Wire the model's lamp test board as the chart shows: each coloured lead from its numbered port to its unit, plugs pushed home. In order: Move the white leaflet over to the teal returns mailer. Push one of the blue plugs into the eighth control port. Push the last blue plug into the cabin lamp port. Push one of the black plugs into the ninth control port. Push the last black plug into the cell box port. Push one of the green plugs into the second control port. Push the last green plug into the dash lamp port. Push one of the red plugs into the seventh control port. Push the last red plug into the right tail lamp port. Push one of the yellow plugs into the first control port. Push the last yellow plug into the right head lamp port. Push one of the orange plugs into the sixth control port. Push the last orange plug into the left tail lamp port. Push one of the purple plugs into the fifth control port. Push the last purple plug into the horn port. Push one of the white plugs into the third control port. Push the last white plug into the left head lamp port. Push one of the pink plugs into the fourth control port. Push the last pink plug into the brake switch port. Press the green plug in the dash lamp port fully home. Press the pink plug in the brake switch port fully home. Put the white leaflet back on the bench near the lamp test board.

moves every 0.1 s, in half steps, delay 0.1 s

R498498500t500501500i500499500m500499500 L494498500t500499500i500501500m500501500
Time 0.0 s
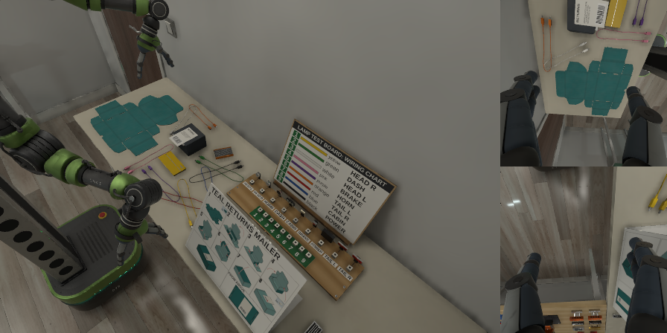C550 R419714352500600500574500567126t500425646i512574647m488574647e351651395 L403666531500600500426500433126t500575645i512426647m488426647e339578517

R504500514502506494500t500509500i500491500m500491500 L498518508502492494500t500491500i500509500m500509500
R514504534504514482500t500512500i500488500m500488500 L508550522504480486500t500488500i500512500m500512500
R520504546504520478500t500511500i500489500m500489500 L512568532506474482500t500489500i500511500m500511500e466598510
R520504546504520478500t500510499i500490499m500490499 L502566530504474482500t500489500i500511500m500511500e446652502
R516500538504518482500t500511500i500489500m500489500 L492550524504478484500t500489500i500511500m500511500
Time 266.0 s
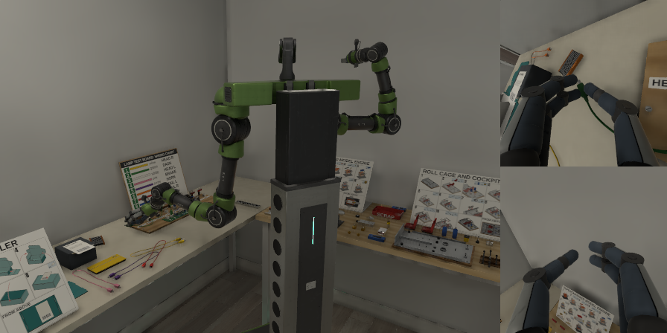C515 R628494748507513599600492495015t500484645i512516647m488515647e664567702 L354681669417553484528565570006t500509645i512483646m488490645e468651621

L507492522463536499500
L509494523465536499500
L508492525465536499500
L508492525465536499500
L508492525463538499500
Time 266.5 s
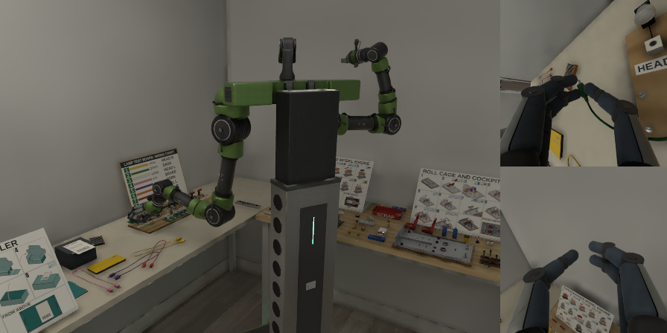C515 R628494748507513599600492495015t500484645i512516647m488515647e664567702 L355680674414550492543579543006t500509645i512483646m488490645e466650623

L508492525463538499500
L508494525465538499500
L510494527465536499500
L509494529465536499500
L511492530466536497500
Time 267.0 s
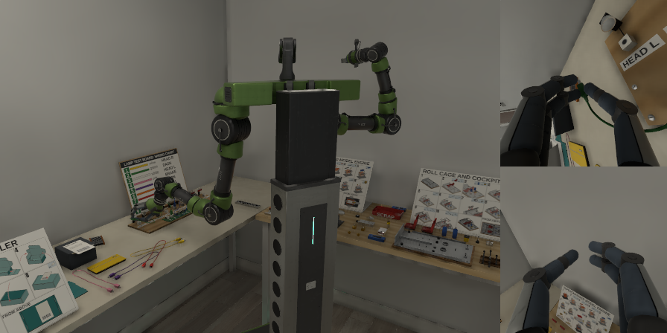C515 R628494748507513599600492495015t500484645i512516647m488515647e664567701 L357679680414550502550586510006t500509645i512483646m488490645e464650625

L511494530464538497500
L511494530464538497500
L511494530465538499500
L513494532465538499500
L514494533465536499500
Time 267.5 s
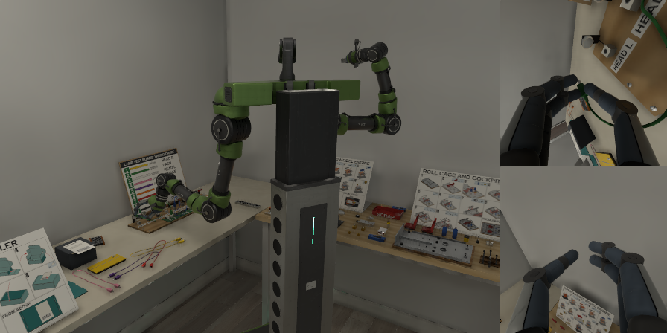C515 R628494748507513599600492495015t500484645i512516647m488515647e664567701 L359677687416553511549584477006t500509645i512483646m488490645e462649629

L514494533464536497500
L514494534466536497500
L512496534466538497500
L514496534466538497500
L514494534464538497500
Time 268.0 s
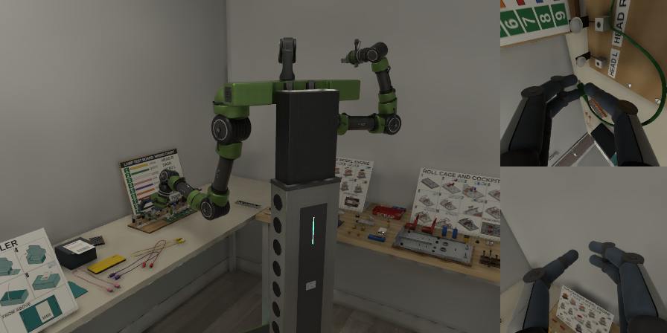C515 R628494748507513599600492495015t500484645i512516647m488515647e664567701 L362677694421558519541574446006t500509645i512483646m488490645e460647633

L516494535464536497500
L518496535464536497500
L515496537466536497500
L517496537466538497500
L517494537466538497500
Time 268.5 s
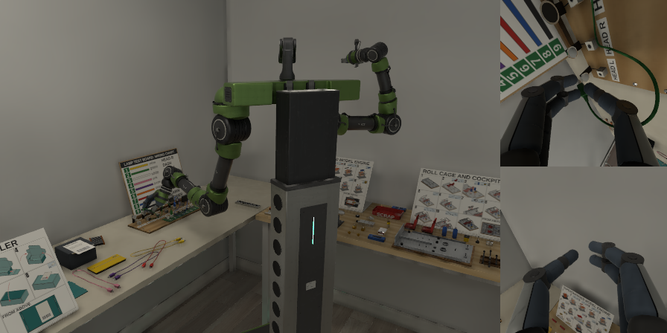C515 R628494748507513599600492494015t500484645i512516647m488515647e664567701 L365676701427564523525557421006t500509645i512483646m488490645e458646638

L517494539464536497500
L517494539464536497500
L519494540464536497500
L519494540463536499500
L521494540463536499500
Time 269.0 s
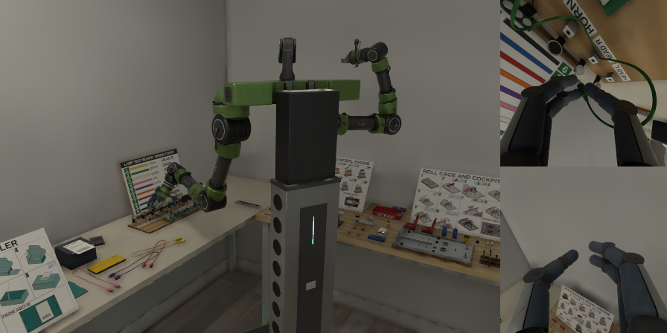C515 R628494748507513599600492494015t500484645i512516647m488515647e664567701 L369675710435572524504535406006t500509645i512483646m488490645e456643644

L519492540463536499500
L521492540465536499500
L519492540465536499500
L521494540465538499500
L521492540463538501500
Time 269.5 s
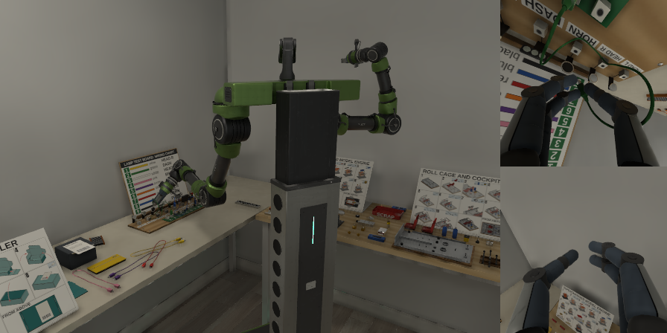C515 R628494748507513599600492494015t500484645i512516647m488515647e664567701 L373674718441578521480511403006t500509645i512483646m488490645e456640651

L523492541463536501500
L522492543464536503500
L522492543464536503500
L524494543464536505500
L526492544466536506500
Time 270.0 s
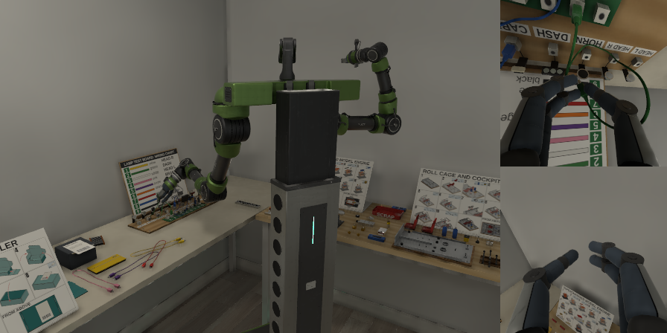C515 R628494748507513599600492494015t500484645i512516647m488515647e664567701 L378673726444582515457487411006t500509645i512483646m488490645e456637657

L526494544465536508500
L528494544467538508500
L527498542468536511500
L521524530477526509500
L513552516
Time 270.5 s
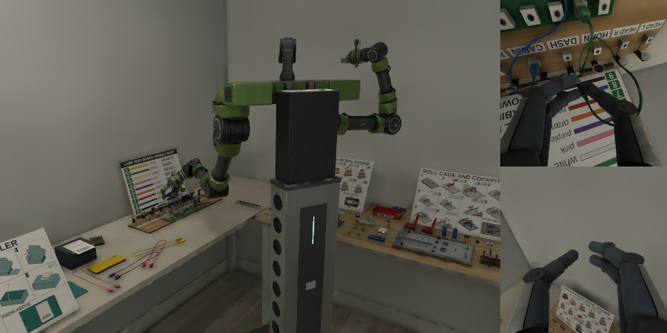C515 R628494748507513599600492494015t500484645i512516647m488515647e664567701 L383672735443582509438465430006t500509645i512483646m488490645e459635663

L505566503
L500560498
L499540498
hold
hold
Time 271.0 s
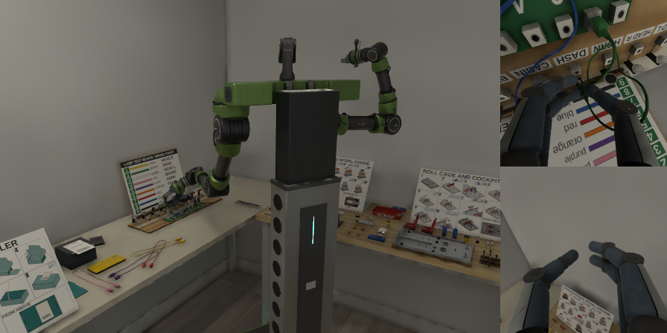C515 R628494748507513599600492495015t500484645i512516647m488515647e664567701 L384682737442581508436461434006t500509645i512483646m488490645e460634664

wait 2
L499502496
L500506492
L500512492
L500516494
L499518496
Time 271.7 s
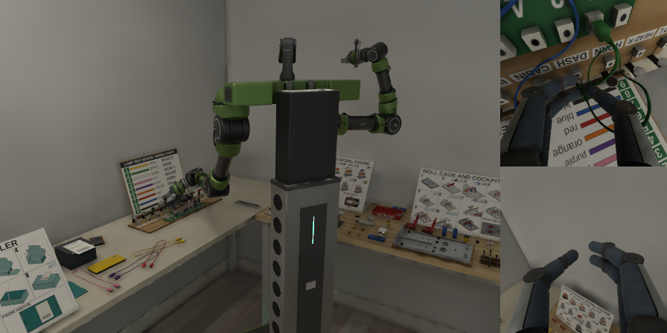C515 R628494748507513599600492495015t500484645i512516647m488515647e664567701 L384684736442581508436461433006t500509645i512483646m488490645e460634664

L499518498
L499516498
L499516498
L497516495499500498500
L498518493
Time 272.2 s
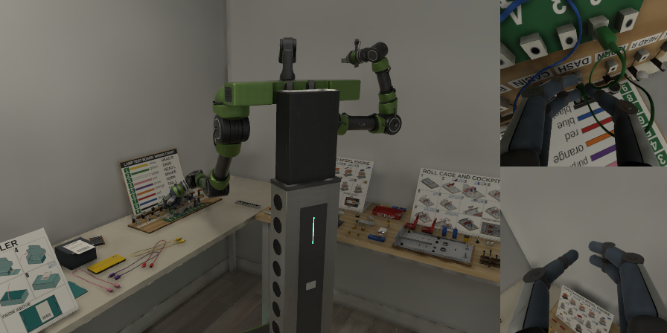C515 R628494748507513599600492494015t500484645i512516647m488515647e664567701 L384687736442581509436461433006t500509645i512483646m488490645e459634664

L498516493
L500516494
L501514496
L500514500
L496514499
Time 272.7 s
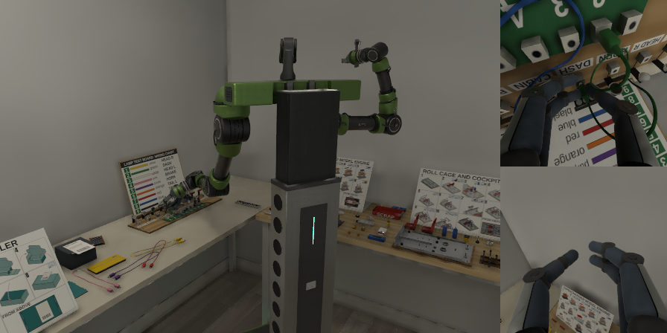C515 R629494748507513599600492494015t500484645i512516647m488515647e664567701 L384688736442581509436461433006t500510645i512483646m488491644e459634664

L494512499
L493512496
L493514494
hold
L498512493
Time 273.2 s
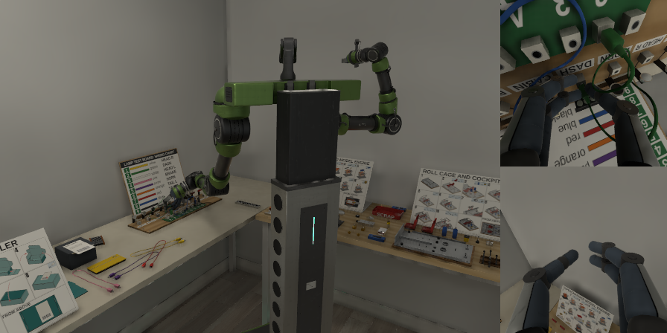C515 R629494748507513599600492495015t500484645i512516647m488515647e664567702 L384689737442581508436461434006t500510646i512483646m488491644e459633665

hold
hold
hold
L499502496
L500496498
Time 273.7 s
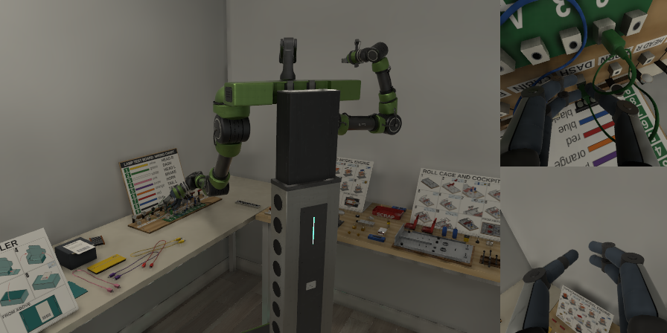C515 R629494748507513599600492494015t500484645i512516647m488515647e664567701 L384689737442581509436461433006t500510646i512483646m488491644e459633665

hold
L499496498
L499496498
hold
hold
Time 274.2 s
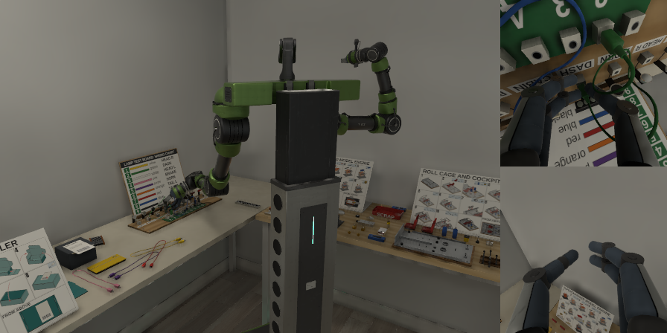C515 R628494748506513599600492495015t500484645i512516647m488515647e664567701 L384688736443582508436461434006t500510646i512483646m488491644e459633665

hold
Lt500505499i500501500m500495502
Lt500512499i500499500m500488503
Lt500513499m500486503
Lt500510500m500490502
Lt500502500m500498500
